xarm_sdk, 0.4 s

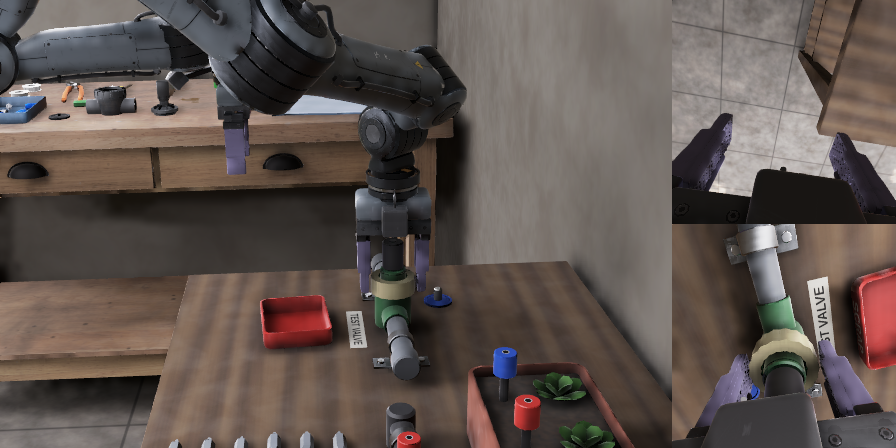R 433 33 70, 0 0 -100, -100 3 0, 64. L 216 327 164, 0 0 -100, 0 -100 0, 94. Base. Camera 323 -1072 555, 3 94 -34, 100 -4 -2
right.set_servo_cartesian([433.3, 32.5, 70.0, 179.8, 0.1, -91.9])
right.set_gripper_position(577)
left.set_servo_cartesian([216.1, 327.3, 164.1, -180.0, 0.0, 0.0])
left.set_gripper_position(850)
base.move(0.0, 0.0, 0.0)

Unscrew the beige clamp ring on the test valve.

right.set_servo_cartesian([432.7, 32.2, 69.5, 179.8, 0.1, -135.6])
left.set_servo_cartesian([216.1, 327.2, 164.1, -180.0, 0.0, 0.0])
base.move(0.0, -0.1, 0.0)
